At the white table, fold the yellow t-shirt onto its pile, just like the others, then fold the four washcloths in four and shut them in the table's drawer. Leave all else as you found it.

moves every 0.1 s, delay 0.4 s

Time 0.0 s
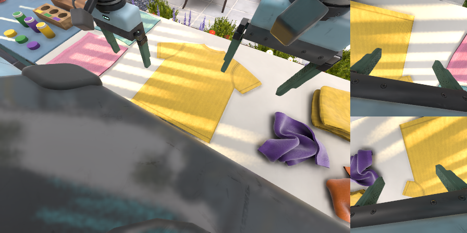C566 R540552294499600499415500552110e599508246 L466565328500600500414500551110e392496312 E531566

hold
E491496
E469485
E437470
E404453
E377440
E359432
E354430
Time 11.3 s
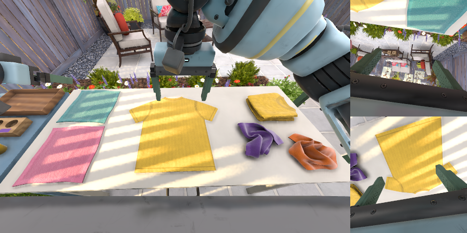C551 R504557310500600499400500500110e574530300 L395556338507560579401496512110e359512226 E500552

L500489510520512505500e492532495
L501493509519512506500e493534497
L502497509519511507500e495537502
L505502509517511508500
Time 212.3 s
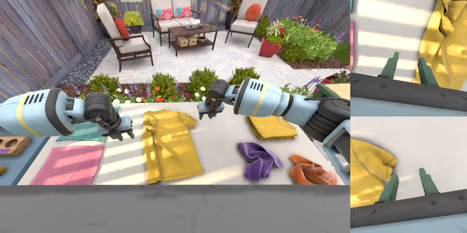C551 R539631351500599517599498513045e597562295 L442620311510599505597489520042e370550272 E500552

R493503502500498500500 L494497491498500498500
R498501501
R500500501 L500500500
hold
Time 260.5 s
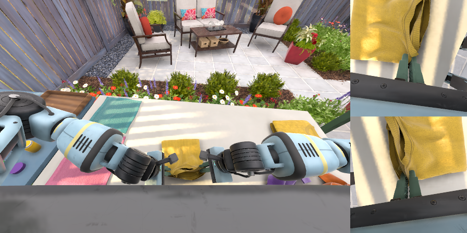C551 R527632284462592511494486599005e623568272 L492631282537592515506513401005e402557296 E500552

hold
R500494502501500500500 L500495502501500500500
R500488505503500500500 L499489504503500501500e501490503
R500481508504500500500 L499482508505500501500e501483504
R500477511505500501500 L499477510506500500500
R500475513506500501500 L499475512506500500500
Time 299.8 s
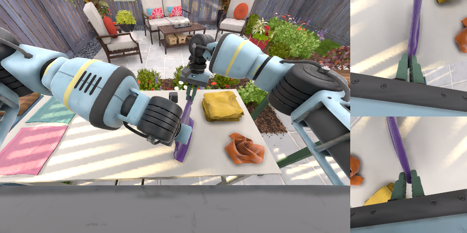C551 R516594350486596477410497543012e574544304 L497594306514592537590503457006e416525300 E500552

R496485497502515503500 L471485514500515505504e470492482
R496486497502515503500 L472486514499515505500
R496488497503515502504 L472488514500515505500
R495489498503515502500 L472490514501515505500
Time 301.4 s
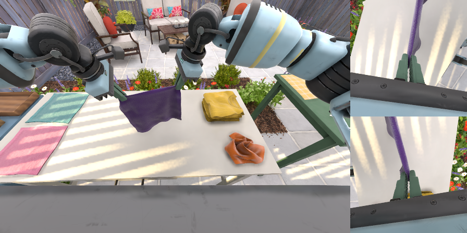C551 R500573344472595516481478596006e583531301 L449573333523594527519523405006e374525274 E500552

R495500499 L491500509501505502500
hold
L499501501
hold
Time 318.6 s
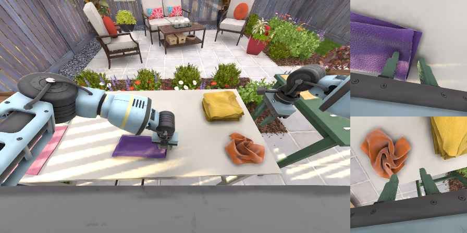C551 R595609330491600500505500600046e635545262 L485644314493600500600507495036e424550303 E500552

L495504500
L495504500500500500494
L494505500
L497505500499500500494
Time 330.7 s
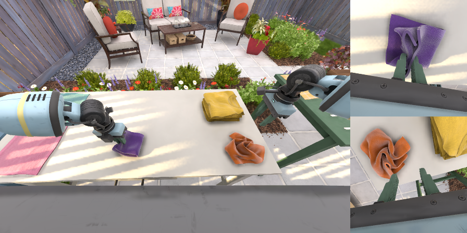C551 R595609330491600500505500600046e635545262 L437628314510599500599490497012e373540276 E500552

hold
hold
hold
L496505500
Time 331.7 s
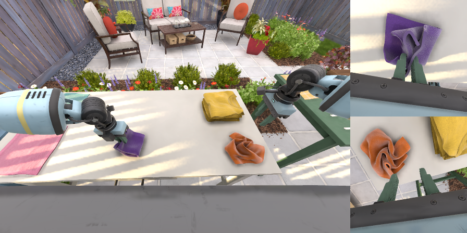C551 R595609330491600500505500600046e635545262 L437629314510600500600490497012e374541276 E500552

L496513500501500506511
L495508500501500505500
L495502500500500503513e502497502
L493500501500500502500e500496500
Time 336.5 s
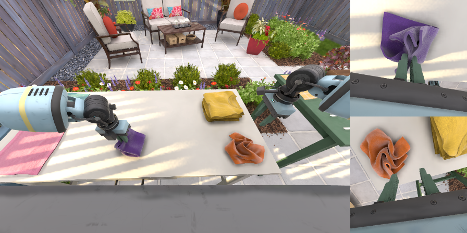C551 R595609330491600500505500600046e635546262 L440626314509600500600491497007e375539278 E500552

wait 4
L500500500500500497500
L500500500500500493500
L500501500499500489500
L501501500499500485500
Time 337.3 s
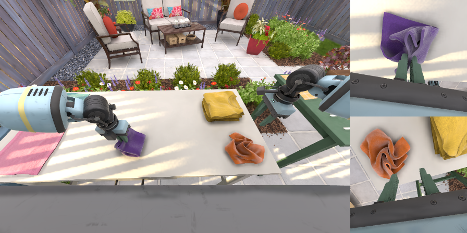C551 R595609330491600500505500600046e635545262 L440626314509600500600491497007e375539278 E500552

L501500500499500484500
L501499500499500484500
L501499500499500484500
L501499499500500485500
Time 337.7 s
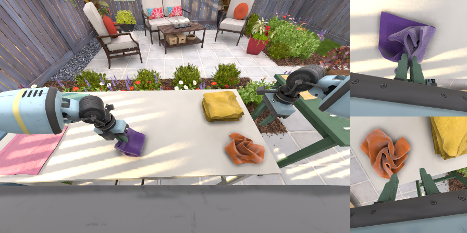C551 R595609330491600500505500600046e635545262 L440626314521598499598479497007e371542273 E500552

L501498500500500485500
L502498500499500484500
L502498500499500486500
L501498500500500489505
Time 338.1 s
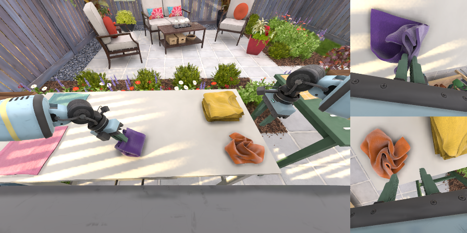C551 R595609330491600500505500600046e635546262 L440626314543590498590457497007e365546265 E500552

L500497500500500493500
L500497500500500498505
L500497500500500500500
L500498500
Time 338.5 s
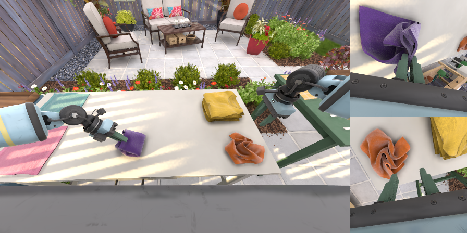C551 R595609330491600500505500600046e635545262 L441625314561579498579439497007e363550260 E500552

L500499500
hold
hold
hold
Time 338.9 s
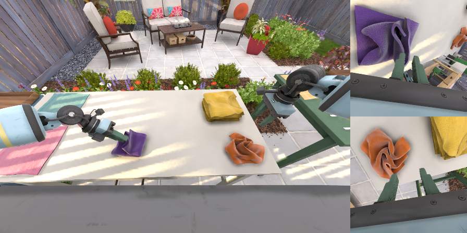C551 R595609330491600500505500600046e635545262 L441624314564577498577436497017e363550260 E500552

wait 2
L497501500500500503506
L494502501500500507516
L492503501500500512500
L490506502501500515509e504488509
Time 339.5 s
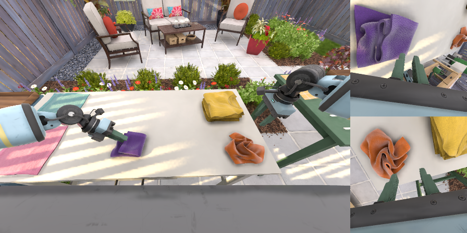C551 R595609330491600500505500600046e635545262 L441623314564577498577436497017e363550260 E500552

L488508503501500516500
L489510502501500516504
L489513502501500516500
L490516502501500516500
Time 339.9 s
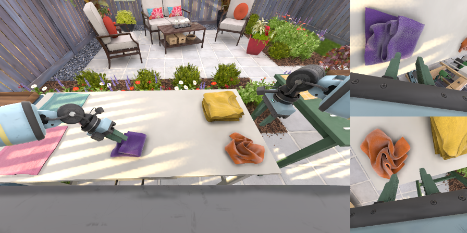C551 R595609330491600500505500600046e635545262 L437625315551586498586449497041e364547262 E500552

L492515502500500513500
L495511501500500509500
L497506501500500505500
L499502500
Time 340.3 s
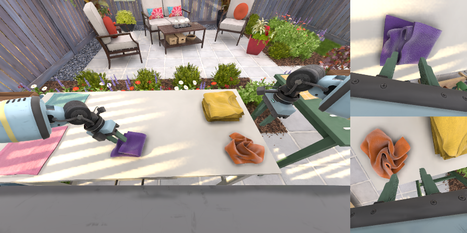C551 R595609330491600500505500600046e635545262 L433631315529596499596471497045e367545268 E500552

hold
hold
L501503499501500503500
L501506499501500507500
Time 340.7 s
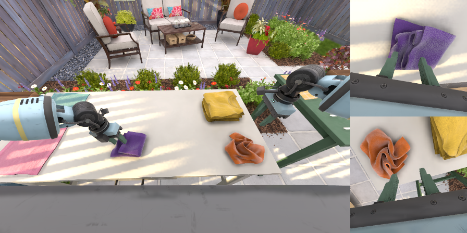C551 R595609330491600500505500600046e635545262 L431634316521598499598479497045e369545271 E500552

L502509499500500510500e513497516
L501510499500500512500e516497519
L501511499501500512500e517499519
L501511498501500511500
L501507499501500508500
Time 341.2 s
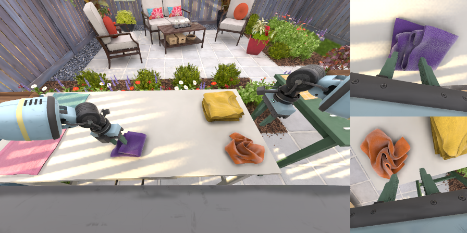C551 R595609330491600500505500600046e635545262 L432636315514599500599486497045e372545274 E500552

L500505499500500506500
hold
hold
hold
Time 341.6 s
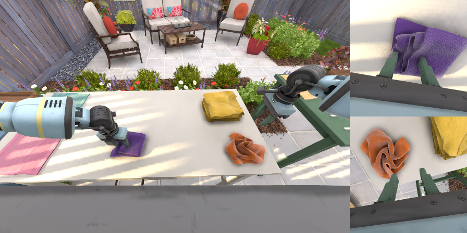C551 R595609330491600500505500600046e635545262 L432640315497600501600503497045e378544281 E500552

L502500500500500500495
L504499499
L505498499500500500494
L505499500
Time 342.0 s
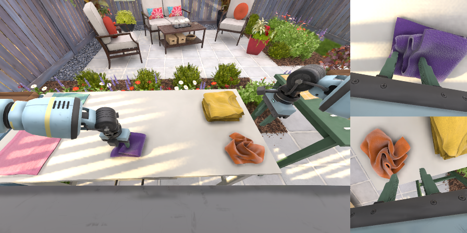C551 R595609330491600500505500600046e635545262 L432641315493600500600507497045e380545282 E500552

L505499500500500500494
L504499500
L503499500500500500494
L503500500
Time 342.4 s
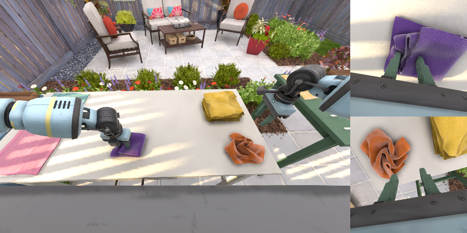C551 R595609330491600500505500600046e635545262 L434640315493600500600507497034e381544283 E500552

L503500500500500500494
L503500500
hold
hold
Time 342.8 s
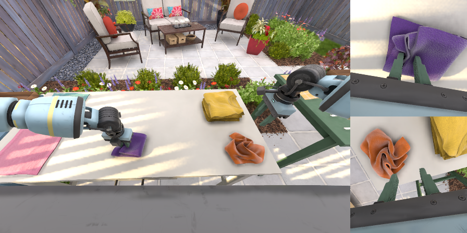C551 R595609330491600500505500600046e635545262 L435640315493600500600507497022e381545284 E500552

L500500500500500500494
hold
L500500500500500500497
hold
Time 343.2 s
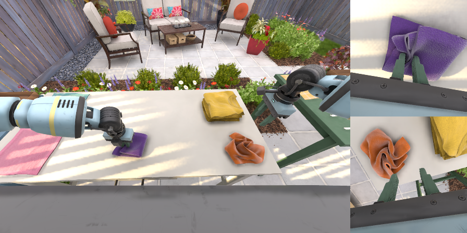C551 R595609330491600500505500600046e635545262 L436640315493600500600507497016e382545284 E500552

L500500500500500500497
hold
hold
hold
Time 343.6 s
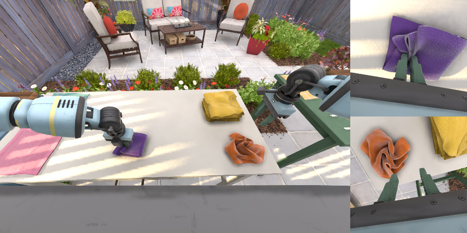C551 R595609330491600500505500600046e635545262 L436640314493600500600507497008e382545284 E500552

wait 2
L500495500500500498500
L502489500500500497500
L504484500500500495500
L506481500499500494500
L509480500
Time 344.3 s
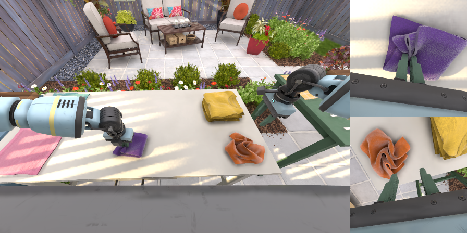C551 R595609330491600500505500600046e635545262 L436639314494600500600506497007e381544284 E500552

L512481499500501497500
L512485499
L510490500500500498500e504493503
L506495500
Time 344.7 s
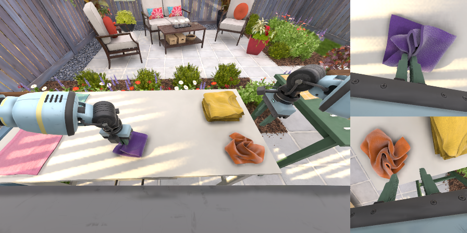C551 R595609330491600500505500600046e635545262 L439631314501600500600499497007e379541281 E500552

hold
hold
hold
L498505500
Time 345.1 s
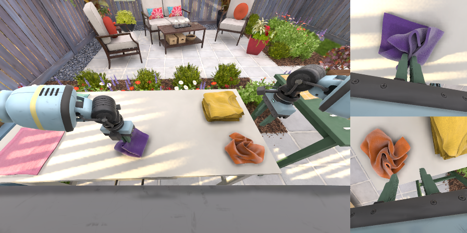C551 R595609330491600500505500600046e635545262 L443626314504600500600496497007e380539282 E500552

L497509500500500499505
L496509500
L496506500500500498515
L497502500500500498500
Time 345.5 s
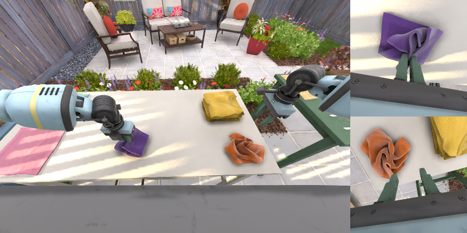C551 R595609330491600500505500600046e635545262 L443627314504600500600496497007e380539282 E500552

L497499500500500498510
L497498502500500498500
L497497506500500497507
L496495515500500497500
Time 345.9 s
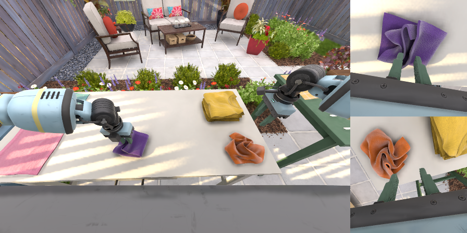C551 R595609330491600500505500600046e635545262 L441630314506600500600494497024e378541281 E500552

L495494522500500496503
L496494522499500496500
L496495518
L498497510500500499500
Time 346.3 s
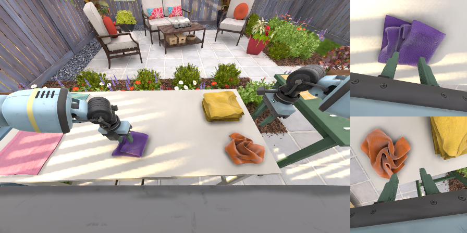C551 R595609330491600500505500600046e635545262 L440628318510600500599490497041e376541279 E500552

hold
L500500500
hold
hold
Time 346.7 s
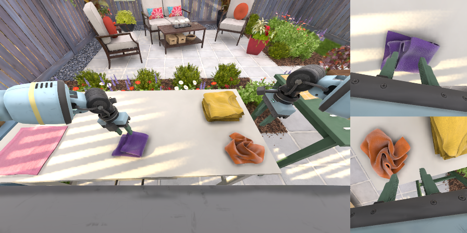C552 R595609330491600500505500600046e635545262 L438626325514599499599486497044e377541280 E500552

L501504501500500503500
L503507502501500506500
L504511503501500509500
L504513503500500510500
L504513503500500510500e521499517
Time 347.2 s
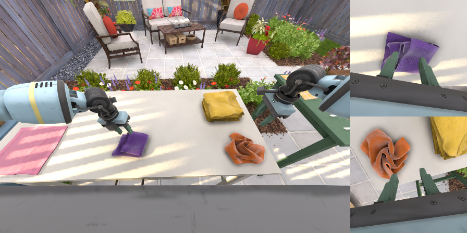C551 R595609330491600500505500600046e635545262 L438627325513599499599487497044e378541280 E500552

L502512502501500509500
L501511501501500508500
L501511500500500507500
L501507501500500505500
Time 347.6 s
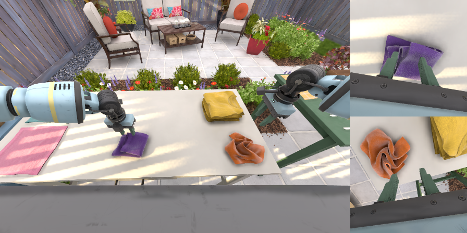C551 R595609330491600500505500600046e635545262 L440632326498600500600502497044e385542287 E500552

L500505500500500504497
hold
hold
L500500500
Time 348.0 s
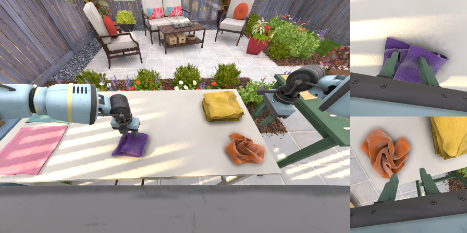C551 R595609330491600500505500600046e635545262 L441636327488599500599512497044e391543291 E500552

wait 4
L502503500500500500494
L505505500
L506504500500500500494
L506501500
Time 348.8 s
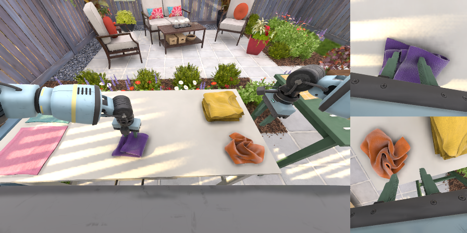C551 R595609330491600500505500600046e635545262 L441637327486599500599514497041e392543292 E500552

L504501500500500500494
L504501500
L504501500500500500494
L504501500
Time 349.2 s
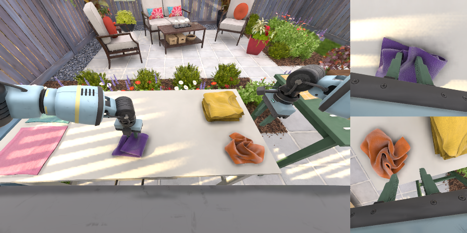C551 R595609330491600500505500600046e635545262 L443638327486599500599514497029e394544293 E500552

L502501500500500500497
hold
L500500500500500500495
hold
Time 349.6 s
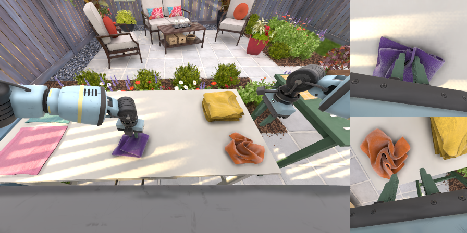C551 R595609330491600500505500600046e635546262 L444639327486599500599514497017e395545294 E500552

L500500500500500500496
hold
L500500500500500500496
hold
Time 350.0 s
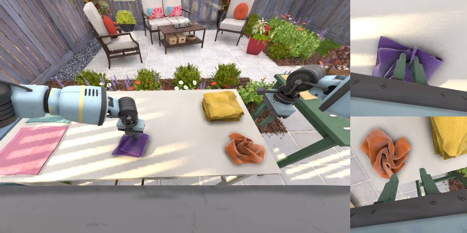C551 R595609330491600500505500600046e635546262 L445639327486599500599514497013e395545294 E500552

hold
hold
L500501500500500500497
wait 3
L501495500500500498500
L502489500500500496500
L504483500500500495500
L507480499500500494497
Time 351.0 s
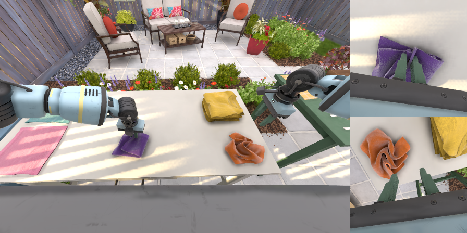C551 R595609330491600500505500600046e635546262 L445639327486599500599514497010e395545294 E500552

L511479499500500494500
L514480498500500495500e499489499
L512484498500500496500
L510489499499500497500
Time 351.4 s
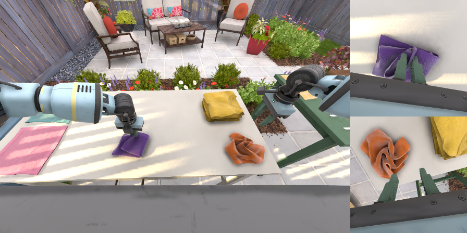C551 R595609330491600500505500600046e635545262 L446632327493600500600507497010e392542292 E500552

L506495500
L502499500
hold
hold
